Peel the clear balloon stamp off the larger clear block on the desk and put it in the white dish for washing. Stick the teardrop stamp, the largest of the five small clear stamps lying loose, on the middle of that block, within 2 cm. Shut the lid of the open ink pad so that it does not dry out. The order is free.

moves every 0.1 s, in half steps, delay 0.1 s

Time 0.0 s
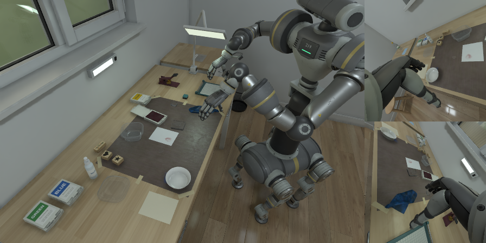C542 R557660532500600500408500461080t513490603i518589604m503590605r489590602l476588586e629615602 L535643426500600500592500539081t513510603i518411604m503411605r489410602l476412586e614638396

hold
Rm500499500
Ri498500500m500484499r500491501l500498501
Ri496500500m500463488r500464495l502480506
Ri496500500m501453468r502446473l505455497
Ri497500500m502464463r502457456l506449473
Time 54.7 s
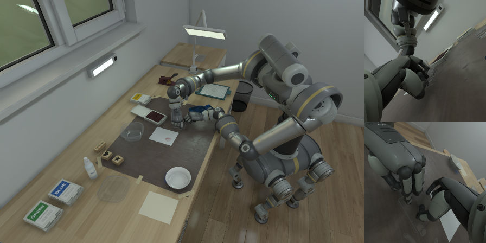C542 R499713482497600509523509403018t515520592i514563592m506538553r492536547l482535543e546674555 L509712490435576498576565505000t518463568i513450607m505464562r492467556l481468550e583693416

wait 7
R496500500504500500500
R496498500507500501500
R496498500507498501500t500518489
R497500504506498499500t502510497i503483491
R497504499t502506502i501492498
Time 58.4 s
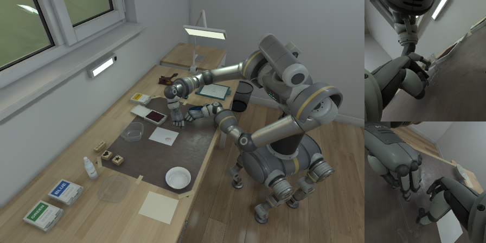C542 R500712482497600507548508413028t512511591i513567591m505537562r492534555l482533550e543674550 L509712491437576484573565523000t518463568i513451607m505464562r492467556l481468550e585694430

R496506500494468497500t501499499
R496506500495472496500
R493504499495478496500
R496506500495484496500
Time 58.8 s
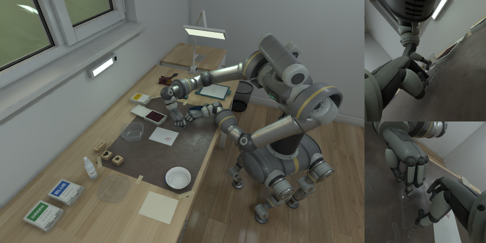C542 R500712482498600502566503425030t513510591i513569591m505537562r492534556l482533550e540674546 L509712491437576484573565523000t518463568i513451607m505464562r492467556l481468550e585694430

R496506500498488496500
hold
R496506500500498500500
hold
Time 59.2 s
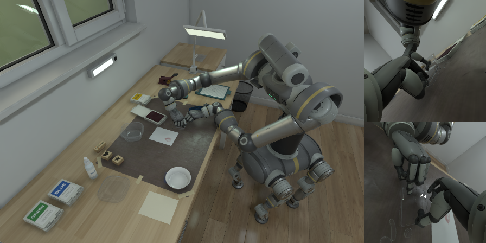C542 R500712482499600500572501430029t513510591i513569591m505537562r492534556l482533550e540674545 L509712491437576484573565523000t518463568i513451607m505464562r492467556l481468550e585694430

Li508535482
Rt500501500i500499500
R496506500501500497500t500502500i500498500
R495506503t500501500i500499500
R494510501i500499500
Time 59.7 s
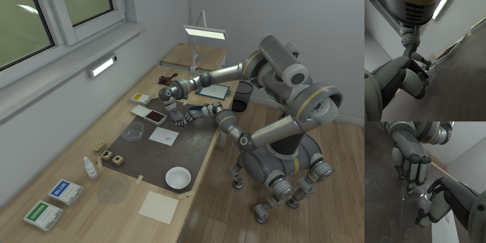C542 R500712482500600501572501430028t513512591i513567591m505537562r492534556l482533550e540674545 L509712491437576484573565523000t518463568i513451607m505464562r492467556l481468550e585694430

R496512500
R496512500
R496510500
hold
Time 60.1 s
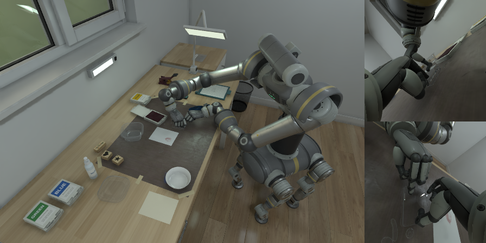C542 R500713482500600501572501430027t513512591i513567591m505537562r492534556l482533550e540674544 L509712491437576484573565523000t518463568i513451607m505464562r492467556l481468550e585694430

hold
hold
hold
R496508500
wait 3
Rt500503500i500497501
R496510500t501505500i501495501
hold
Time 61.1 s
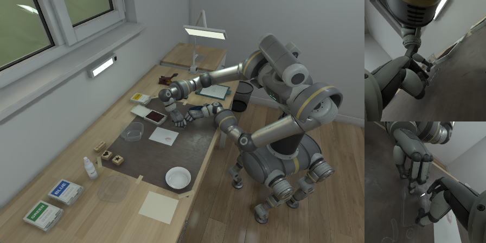C542 R500713482500600500572500430024t513514591i513565591m505537562r492534556l482533550e540675544 L509712491437576484573565523000t518463568i513451607m505464562r492467556l481468550e585694430

R494508501i501495500
Rt500502500i500495500
Ri500495500
Rt500502500i500500501
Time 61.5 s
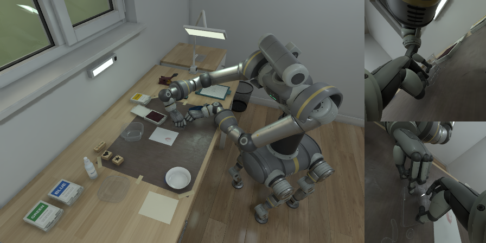C542 R500713482500600500572500431018t514518591i514561591m505537562r492534556l482533550e540675544 L509712491437576484573565523000t518463568i513451607m505464562r492467556l481468550e585694430

Rt501503500i500501500
Rt501504500
R494510501t500503499i501495499m500500499r500500499
Ri501494499m500500498r500500498l500500499
Rl500500498
Rt500504499i501493499m500500498r500500498
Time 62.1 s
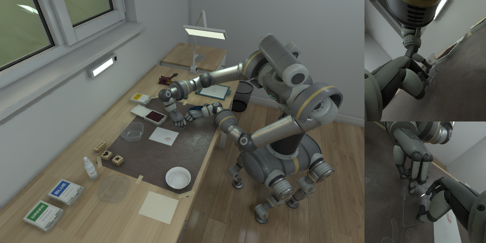C542 R500713482500600500572500430018t514518591i514561591m505537560r492534554l482533548e540675544 L509712491437576484573565523000t518463568i513451607m505464562r492467556l481468550e585694430

Rt500505498m500500498r500501498l500500498
Rt500506498i501492498
Rm500500498
Rt500507498i501491498r500500499
Rt500508497i501490497l500501499
hold
Rt501510497i502489497m500500499r500500499
hold
Rt501511496i502488496r500501499l501500499
hold
Rt501512496i502486496m500500499r500501499
hold
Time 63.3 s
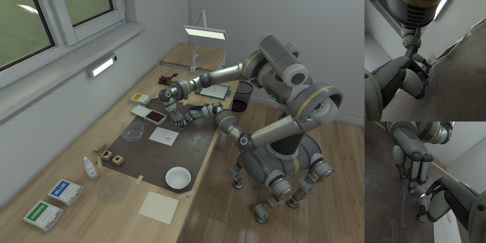C542 R500713482500600500572500430018t514518591i514561591m505537556r492535550l482534545e540675544 L509712491437576484573565523000t518463568i513451607m505464562r492467556l481468550e585694430

R494510501500496500500t501514495i502485495m500500499l500500499
R492508502500490500500
R492508502502484499500t501515494i503484493m500501499r499500499
R493506504502482499500
R491506505502482499500t499516494i503482493m500500499r500500499
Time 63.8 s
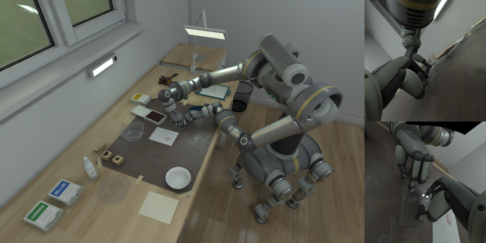C542 R500713482500600500577500437018t516518591i514561591m505537555r492535549l482534545e539674542 L509712491437576484573565523000t518463568i513451607m505464562r492467556l481468550e585694430

R492506506500482500500t498517493i503482492m500500499r500500499l500501499
R492506506500486500500i504481491
hold
Rt496518492i504479489m500500499r500501499
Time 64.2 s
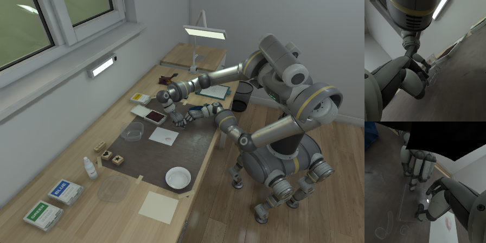C542 R500713482500600500583500444018t518519591i513562592m505537554r491535549l482535544e538674540 L509712491437576484573565523000t518463568i513451607m505464562r492467556l481468550e585694430

R495506507
hold
R495506507502496499500
R495504507502494499500
R492500506500492500500
R492498506500492500500t496518491i505478488m500500499r500500499l500500499e494488501
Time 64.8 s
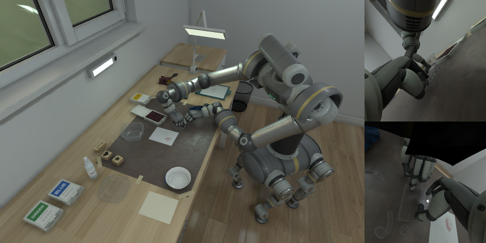C542 R500713482500600500584500446017t518520591i513562592m505537554r492536548l482535544e537674540 L509712491437576484573565523000t518463568i513451607m505464562r492467556l481468550e585694430

R493496508502490499500e492482502
R493496508502490499500e492482502
R492498506501492502500t500517492i504480489e495486503
R496504500t502508499i500495502 Li507535482
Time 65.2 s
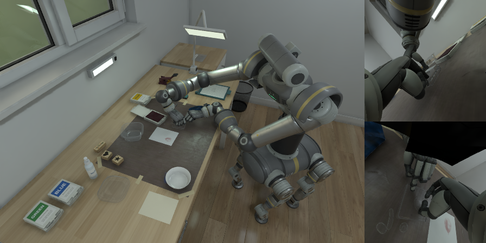C542 R499711483500600501587500450000t514533585i517544583m505537553r492536547l482535543e536671540 L509712491437576484573565523000t518463568i513451607m505464562r492467556l481468550e585694430

Rt500487506i497507508m500499507r500498506l501498505
Rt500490505i498504506m500499510r500498508l501498508
Rt500494503i499500504 Li507535482
Rl500500503
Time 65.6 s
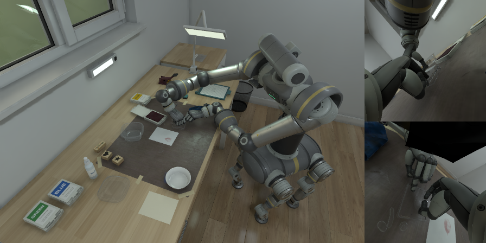C542 R499711483499600501587501451004t514526590i515549591m505536560r492534553l482533548e536670540 L509712491438576484573565523000t518463568i513451607m505464562r492467556l481468550e585694430

Rt500503500i500496500
Rt500505500i500496499
Rt500503500i500499500
R496502500500504500500t500498500i499508500
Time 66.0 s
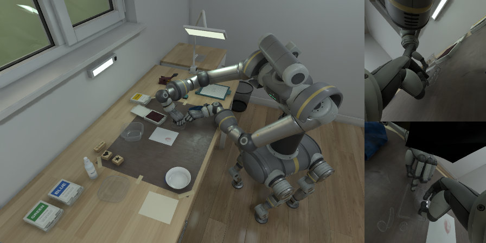C542 R499711483499600501587501451000t514530590i516544591m505536562r492534555l482533550e536670540 L509712491437576484573565523000t518463568i513451607m505464562r492467556l481468550e585694430

R494498501500512500500t500493500i499512500
R492498502499520498500t499490501i498513500
R490502503499526498500t499489500i498512500 Li508535482
R490506503500528500500t499489500i498511500
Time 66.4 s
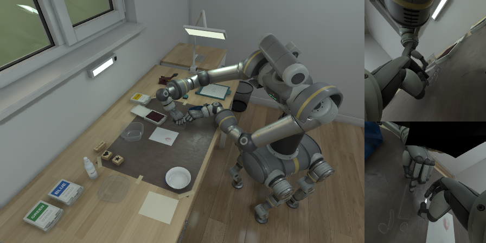C542 R499710483499600500582501442011t514522591i514557592m505536562r492534555l482533550e537670543 L509712491437576484573565523000t518463568i513451607m505464562r492467556l481468550e585694430

R492506502500528500500t499490501i499510500 Li508535482
R493506504499528498500t499493500
R492504502499524498500
R494506501499518498500
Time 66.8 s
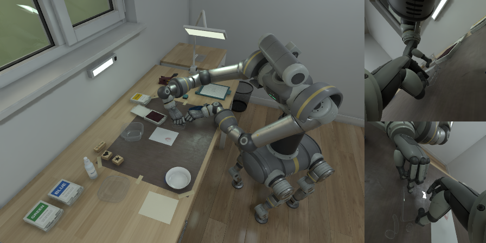C542 R498710484499600500567501426028t513511591i513568592m505536562r492534555l482533550e540671547 L509712491437576484573565523000t518463568i513451607m505464562r492467556l481468550e585694430

R494506501500512500500t500499500
R494506501500506500500
hold
hold
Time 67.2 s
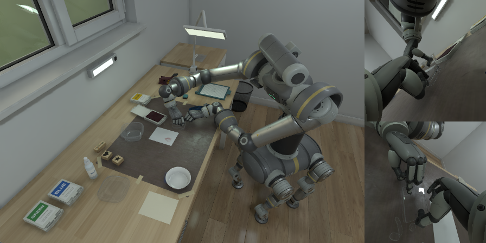C542 R498710484499600500562501421030t513510591i513568592m505536562r492534555l482533550e541671549 L509712491437576484573565523000t518463568i513451607m505464562r492467556l481468550e585694430

hold
R496512502500500496500t500501500i500499500
R496518502497500495500
R496518500
R496516500
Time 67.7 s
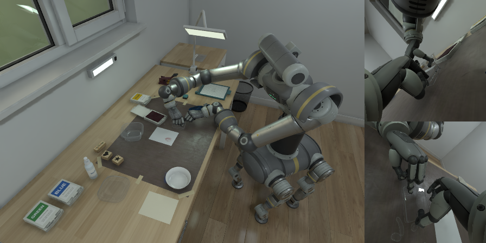C542 R498712484501600499562498421028t513511591i513568592m505536562r492534555l482533550e541672548 L509712491437576484573565523000t518463568i513451607m505464562r492467556l481468550e585694430

R496514500
R496512500
hold
hold
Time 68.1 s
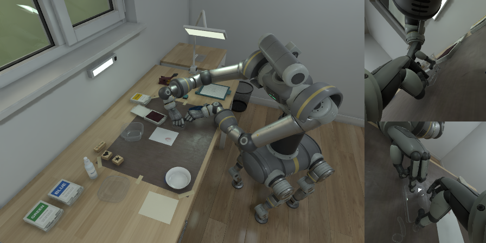C542 R498713484501600499562499421028t513511591i513567592m505536562r492534555l482533550e541672548 L509712491437576484573565523000t518463568i513451607m505464562r492467556l481468550e585694430

hold
R496508500
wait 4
Rt501504500i500496500
Rt501506500i500495500
Ri501495500
R496508500i501495500
Ri501495500
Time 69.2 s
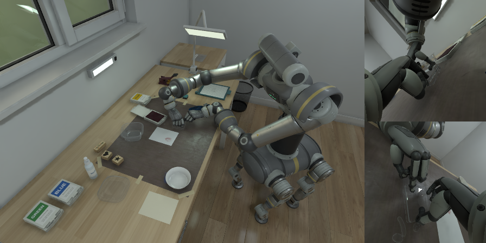C542 R498713484501600499562498421020t513516591i514563592m505536562r492534555l482533550e541672548 L509712491437576484573565523000t518463568i513451607m505464562r492467556l481468550e585694430

Ri500495500
R494510501t501502500i500501500
R494510501t501504500
Rt500503499i501495499
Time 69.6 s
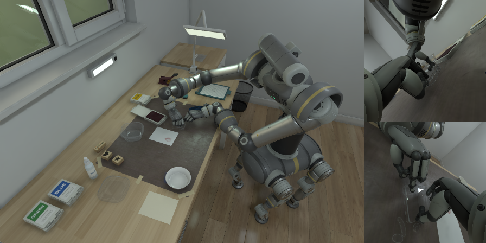C542 R498713484501600499562498421018t514518590i514561591m505536562r492534555l482533550e541672548 L509712491437576484573565523000t518463568i513451607m505464562r492467556l481468550e585694430

Rt501510497i502487495m500500498r500500498l500500498
Rt501517494i503480491m500500497
Rt502520493i504480491r500500498l501500498
Rt502520492m500500497r500500498l501500498
R496510500m500500497r500500498
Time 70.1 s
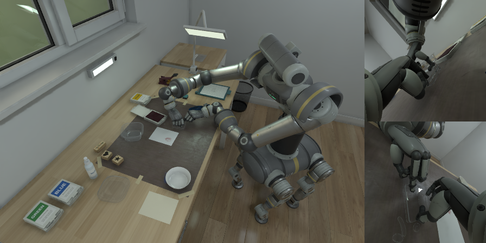C542 R498713484501600499561499421016t513518591i521558591m505536560r492534553l482533548e541672548 L509712491437576484573565523000t518463568i513451607m505464562r492467556l481468550e585694430

Rt504521491i493484492r500500498l500500498
Rm500500497r500500498l500500498
hold
Rt507521490m500500498r500500498l500501498
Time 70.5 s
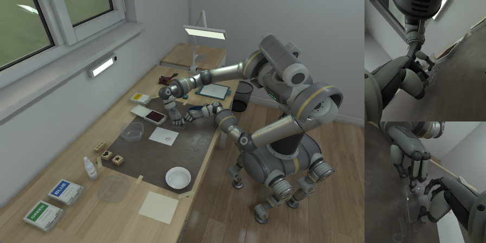C542 R498713484501600499562499421016t512518592i515558590m505537556r492534550l482533545e541672548 L509712491437576484573565523000t518463568i513451607m505464562r492467556l481468550e585694430

Ri503483493m500500498r500501498
hold
hold
R496512502498500496500i503483494m500501499r500501499l500501499
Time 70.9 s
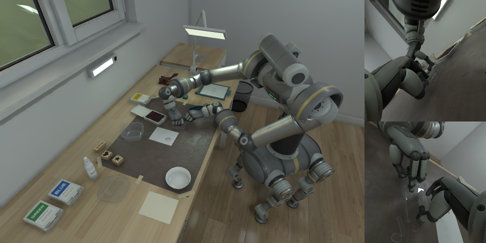C542 R498713484500600499562499421016t513518592i514558590m505537554r492535548l482534544e541672548 L509712491437576484573565523000t518463568i513451607m505464562r492467556l481468550e585694430

R495510503497500495500
R495508503496502493500
R496506502495502494500
R496504502495500494500
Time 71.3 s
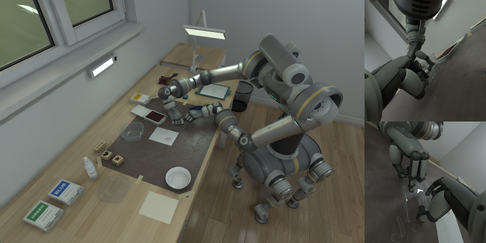C542 R498713484503600496561495421017t514518592i515558590m505537553r492536548l482535543e541673548 L509712491437576484573565523000t518463568i513451607m505464562r492467556l481468550e585694430

R495502503495500496500
hold
R496504500499500498500
hold
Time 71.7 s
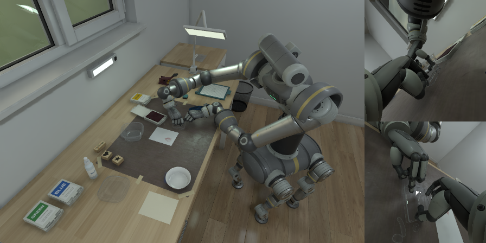C542 R498712484505600494561492421017t517518592i515558590m505537553r492536548l482535543e541673548 L509712491438576484573565523000t518463568i513451607m505464562r492467556l481468550e585694430

Rt500522488r499501499
hold
R496502500
R496498500
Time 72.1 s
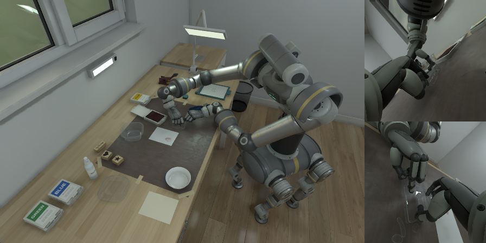C542 R498712484505600494561492421017t516518593i515558590m505537553r491536547l482535543e541673548 L509712491438576484573565523000t518463568i513451607m505464562r492467556l481468550e585694430

R496494500
R496490500
R495486498499502498500
R491480496499504498500
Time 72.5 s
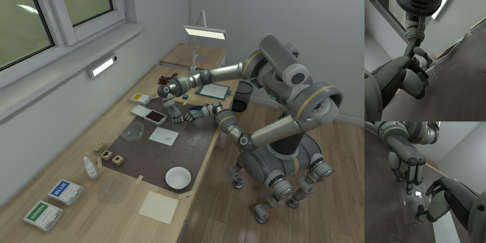C542 R498708484505600493561491421017t516518593i515558590m505537553r491536547l482535543e541672548 L509712491438576484573565523000t518463568i513451607m505464562r492467556l481468550e585694430

R490478494502506499500
R489480492502508499500
R490490494
Rt500522487i502484495
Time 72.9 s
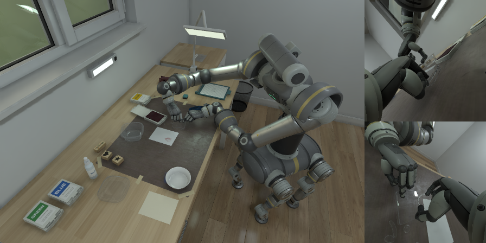C542 R497703483505600494557492418017t516518593i515558590m505537553r491536547l482535543e540670548 L509712491437576484573565523000t518463568i513451607m505464562r492467556l481468550e585694430

hold
hold
R487500496500504500500i503482493 L494548485
R475494491500506500500 L494540485
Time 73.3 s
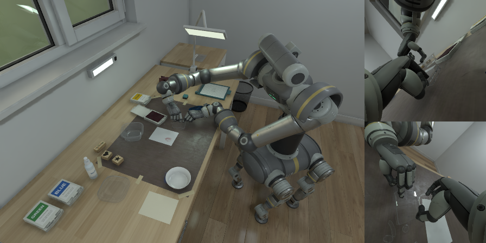C542 R496703483505600493556492418017t514519592i514559592m505537553r491536547l482535543e539670548 L509712491438577484573564523000t518463568i513451607m505464562r492467556l481468550e585694430

R468492485500506500500 L494534485
R468490483500506500500 L494524485i507533482
R468488483500506500500 L498510488i507530483
R467488483500508500500 L502496490i506527483
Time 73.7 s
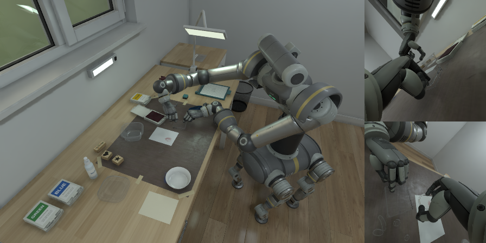C542 R489699479504600493552492415017t514519592i514559592m505537553r491536547l482535543e536669543 L508710489440578483574563523000t518463567i515465603m505464562r492467556l481468550e584694429

R467488479500510500500 L514480475499500494500i506522484
R468484474500512500500 L523462454497502495500i503513491e500500448
R476484463500516500500 L532446436499502494500i499496503e500496430
R485490454500520500500 L536450425499502494500i498488507e499490420
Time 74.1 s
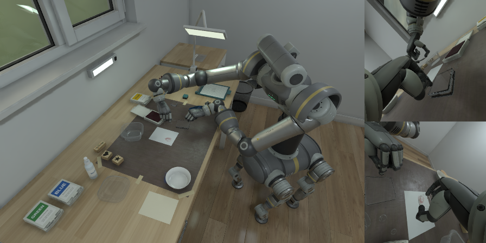C542 R482695473503600492544492411017t514519592i514559592m505537553r491536547l482535543e532667537 L513702480443580483577560522000t518465568i517473599m505464562r492467556l481468550e584694419

R497498445500524500500 L532464414499500494500i498489505e505490414
R507500440502528499500 L528480407i498492503e517496412
R513500439502528499500 L524492402501498497500i499496502e529500413
R513502439500528500500 L522500399501496497500i499496502e538500413
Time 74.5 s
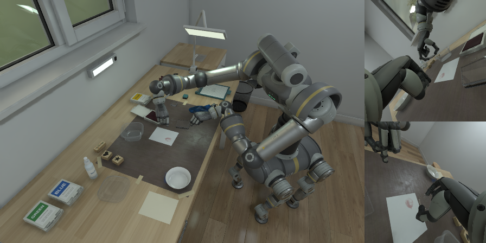C542 R483693461502600493526492404017t514519592i514559592m505537553r491536547l482535543e532668533 L518696460445582482579558522000t518464568i515463604m505464562r492467556l481468550e586692399

R511502438500528500500 L520504400501496497500i500499500e543496414
R511500438499528498500 L520504400501496497500i500499500e546494415
R512498437497526499500 L521504397501496497500e552490417
R512500437500526500500 L521504397501496497500i500499501e557484419
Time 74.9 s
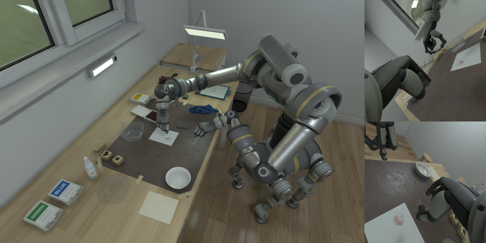C542 R485692447501600491505491400017t514519592i514559592m505537553r491536547l482535543e531670529 L522695437447582481579557524000t518463568i515462604m505464562r492467556l481468550e596691379

R511498438500528500500 L522502399501496497500e561478421
R512498440500528500500 L522502399501496497500e564474424
R513502439500528500500 L520504400501496497500i499498501e569470428
R513500435500528500500 L520502400501496497500e571464434
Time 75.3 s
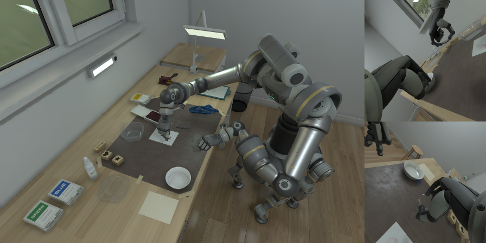C542 R487691433499600492484492402017t514519592i514559592m505537553r491536547l482535543e531671522 L527695415449583480579555527000t518463568i515461604m505464562r492467556l481468550e609685362

R518504425500528500500 L524500399501496497500e574460439
R522512416500528500500 L530502401501494497500e577458444
R526522407500526500500 L535502403501494497500e580456450
R529528404500524500500 L541498405500492500500e581452456
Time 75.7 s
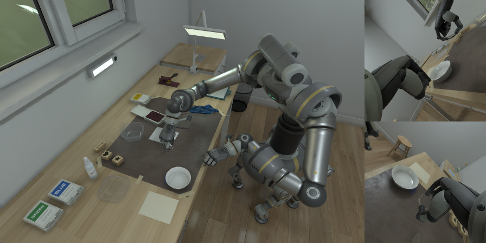C542 R491693415497600492464492407017t514519592i514559592m505537553r491536547l482535543e530673509 L532695392451584478579554530000t518463567i515460604m505464562r492467556l481468550e626675349

R531530403500522500500 L546498406500490500500e582450462
R530532406500520500500 L548500410499490498500e581446469
R526538419500518500500 L549498412501490497500e580442476
R520544438500514500500t501520486 L550498409502490499500e578438482
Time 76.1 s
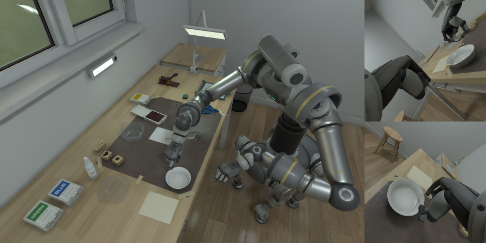C542 R497699395496600493450492414017t514519592i514559592m505537553r491536547l482535543e534675491 L542694372453585475577553536000t518463567i515460604m505464562r492467556l481468550e644663342

R513550464500508500500 L550498409500488500500e574436486
R505552484 L548498410499488498500
R500548496 L549498412499490498500
R500542500 L548498414502490499500
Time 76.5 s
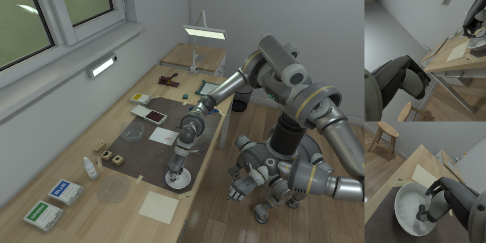C542 R498710390496600493447492416016t514520592i514560593m505537553r491536547l482535543e538678486 L553693352456585471574553542000t518463567i515460604m505464562r492467556l481468550e659649339

R500536500 L542498424502492499500
R500532500t501519488i504479491 L532500440500494500500
R502518499 L518500466
L506500490500498500500
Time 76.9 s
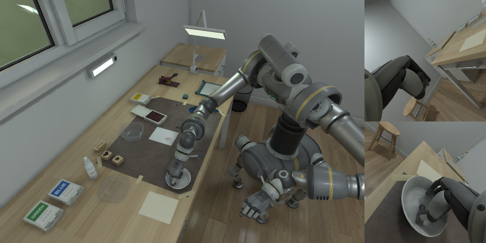C542 R498716389496600493447492416016t514520592i515561593m505537553r491536547l482535543e539680486 L560693339457585470572553545000t518463567i515460604m505464562r492467556l481468550e667640340

hold
hold
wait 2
L498502501
hold
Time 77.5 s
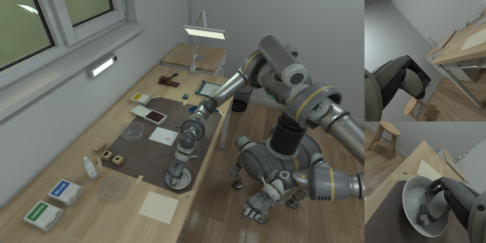C542 R498716389496600493447492416016t513520591i516561593m505537553r491536547l482535543e539680486 L560693338457585470572553546000t518463567i515460604m505464562r492467556l481468550e667640340

hold
hold
Rt501511495i500488496
Rt500499500i500499500
Ri501500500
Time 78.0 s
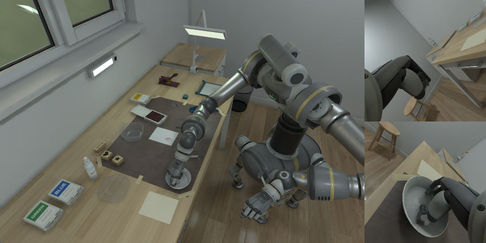C542 R498716389496600493447492416017t513520592i515561593m505537553r491536547l482535543e539680486 L560693339457585469572553546000t518463567i515460604m505464562r492467556l481468550e667641340

R498504501500502500500t500499500i501501500
Ri500501500
R500502500500500500500t500499500i500502500
Rt499494500i499505499
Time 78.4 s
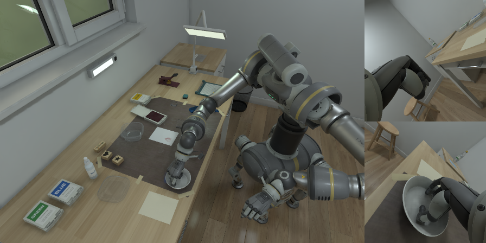C542 R498716390496600493447492416018t513519591i516563593m505537553r491536547l482535543e539680486 L560693339457585470572553546000t518463567i515460604m505464562r492467556l481468550e667641340

Rt498490500i498508498m500499504r500500501l500500502
Rt498490500i498508498m500499506r500498505l501498504
Rt499491499i497507498m500499506r500499504l500499503
Rt501492499m500500505r500498505l501498504
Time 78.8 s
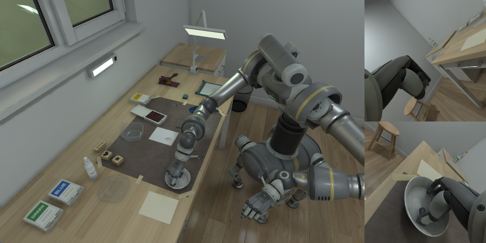C542 R498715389496600493447492416025t512513591i514566591m505536558r491535551l482534546e539680486 L560693339457585469572553546000t518463567i515460604m505464562r492467556l481468550e667640340

Ri497507500m500500504r500500503l500499503
Rt501495499i498504501r500499504l501499503
Rt501498500i500500501
Rt501502499i500497500m500500499r501500500l500501500
Rt501504499i501495499m500500497r500500497l501500498
